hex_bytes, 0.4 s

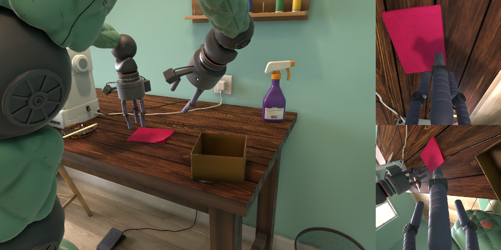R -16 212 702, -42 71 56, 76 61 -20, 68. L -185 336 848, 4 100 3, 10 3 -99, 35. Camera 402, -2 38 92, 100 5 0

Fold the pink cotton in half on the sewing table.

80273784888D8107AF4DD7C17A481E7D57CD884A71
